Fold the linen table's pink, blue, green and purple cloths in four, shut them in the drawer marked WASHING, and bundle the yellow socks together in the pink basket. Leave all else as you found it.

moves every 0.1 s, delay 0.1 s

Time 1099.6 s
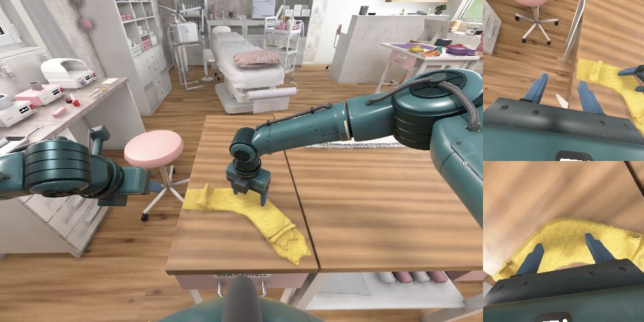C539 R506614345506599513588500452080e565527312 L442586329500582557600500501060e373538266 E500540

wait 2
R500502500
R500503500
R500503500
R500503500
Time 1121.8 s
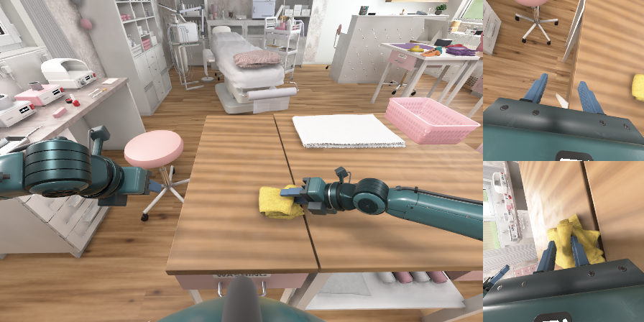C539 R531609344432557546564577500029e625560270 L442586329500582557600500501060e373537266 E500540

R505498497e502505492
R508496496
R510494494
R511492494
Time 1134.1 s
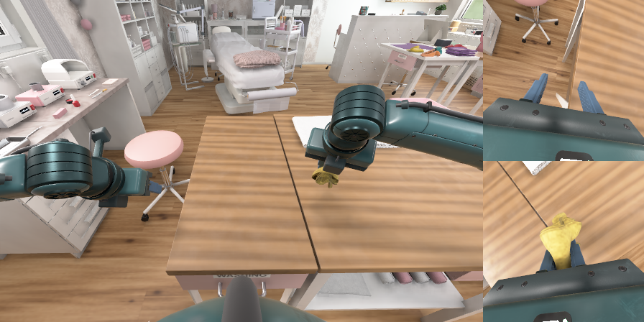C539 R552576337520587545591500459021e612541292 L442586329500582557600500501060e373537266 E500540

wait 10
E492502
E470508
E437517
E403525
E377532
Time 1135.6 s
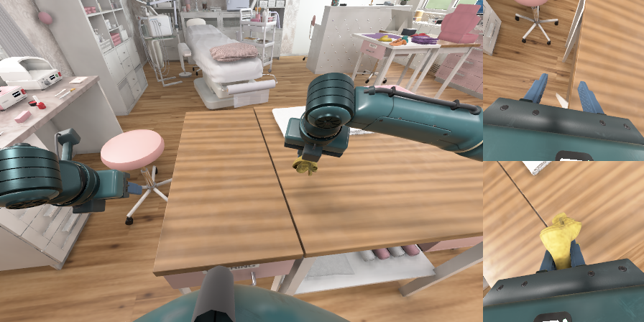C542 R528575346511587549598500479021e597540314 L422585315488582556598500522060e369536239 E488543

E364536
E366535
E383531
E413523
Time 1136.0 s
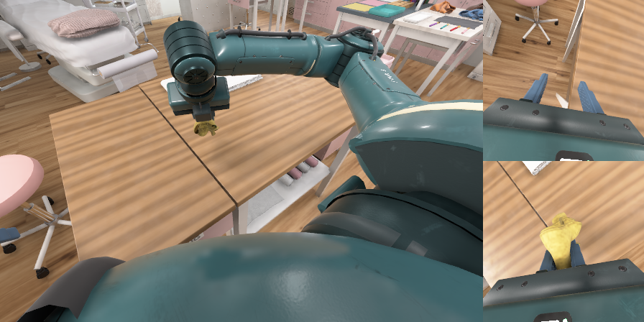C551 R462572345483587547594500534021e537537354 L389583262460582541571500570060e385534169 E456552

E449513
hold
hold
hold
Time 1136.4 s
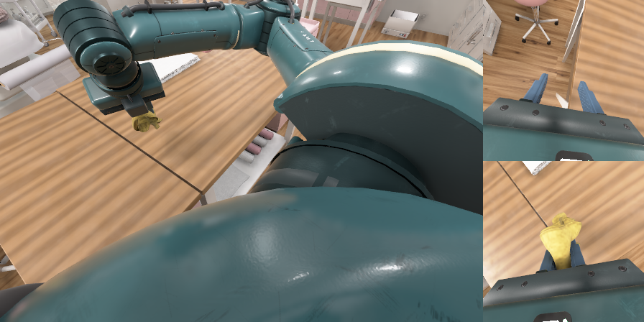C553 R443571337475587543587500550021e515536359 L386582242453582533558500582060e397533150 E446554

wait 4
B499499501
B499498502
B498497502
B498496503
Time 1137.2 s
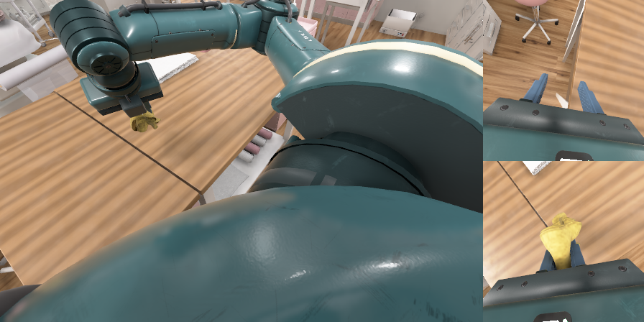C553 R443571337475587543587500550021e515536359 L386582242453582533557500582060e398533150 E446554

B498494504
B497493505
B497493506
B496492506
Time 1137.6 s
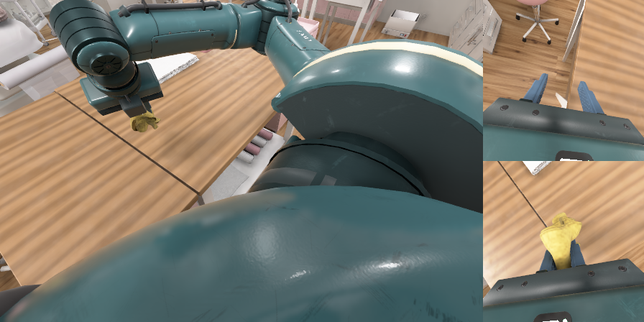C553 R443571336475587543587500550021e515536359 L386582242453582533557500582060e398533150 E446554

B496491507
B496491507
B496491507
B496490507
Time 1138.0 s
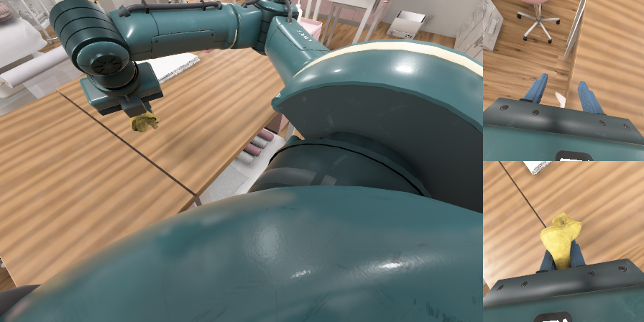C553 R443571336475587543587500550021e515536360 L386582242453582533557500582060e398533150 E446554

B496490508
B496490508
B496491507
B496491506
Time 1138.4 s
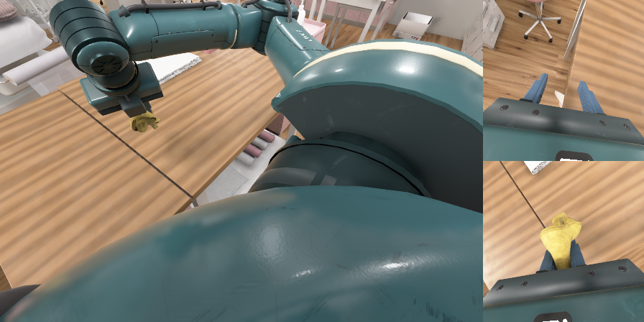C553 R443571337475587543587500550021e515536360 L386582242453582533557500582060e398533150 E446554

B496492506
B497493506
B498493505
B498494504
